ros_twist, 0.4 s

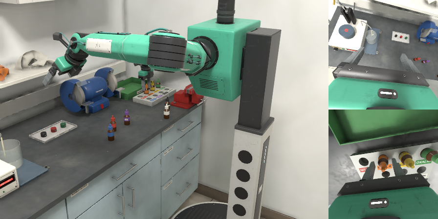R 717 -358 70, 0 0 -100, 1 -100 0, 50. L 473 555 427, 71 -1 -71, 0 -100 1, 110. Base. Camera -518 1399 832, 49 -78 -39, -85 -53 1

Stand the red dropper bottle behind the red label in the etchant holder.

right_twist: {linear: {x: -0.006, y: 0.010, z: 0.146}, angular: {x: 0.00, y: 0.00, z: 0.00}}
right_gripper: {position: 0.050}
left_twist: {linear: {x: 0.000, y: 0.000, z: 0.000}, angular: {x: 0.00, y: 0.00, z: 0.00}}
left_gripper: {position: 0.110}
cmd_vel: {linear: {x: 0.000, y: 0.000}, angular: {z: 0.000}}
